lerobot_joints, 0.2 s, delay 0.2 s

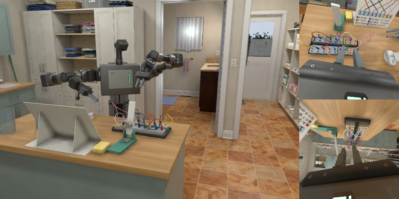R joints 88 63 -76 118 -43 2 -106, 565 -219 202, 49 69 -53, -87 40 -28, 20. L joints 115 34 -87 113 -62 -5 133, 581 86 291, 54 -48 -69, -66 -75 0, 24. Torso joints 723. Base. Camera 2258 -195 631, -95 20 -25, 21 98 0
{"right_j1.pos": 87.7, "right_j2.pos": 63.2, "right_j3.pos": -76.3, "right_j4.pos": 118.2, "right_j5.pos": -42.8, "right_j6.pos": 2.4, "right_j7.pos": -105.6, "right_grip.pos": 18, "left_j1.pos": 114.8, "left_j2.pos": 33.7, "left_j3.pos": -86.8, "left_j4.pos": 112.9, "left_j5.pos": -62.5, "left_j6.pos": -5.2, "left_j7.pos": 133.4, "left_grip.pos": 22, "t1.pos": 723.0, "forward.pos": 0.0, "left.pos": 0.0, "turn_left.pos": 0.0}

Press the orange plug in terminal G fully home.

{"right_j1.pos": 87.7, "right_j2.pos": 63.2, "right_j3.pos": -76.3, "right_j4.pos": 118.3, "right_j5.pos": -42.7, "right_j6.pos": 2.3, "right_j7.pos": -105.6, "right_grip.pos": 18, "left_j1.pos": 115.6, "left_j2.pos": 35.4, "left_j3.pos": -85.2, "left_j4.pos": 115.6, "left_j5.pos": -62.9, "left_j6.pos": -5.5, "left_j7.pos": 135.2, "left_grip.pos": 22, "t1.pos": 724.1, "forward.pos": 0.0, "left.pos": 0.0, "turn_left.pos": 0.0}
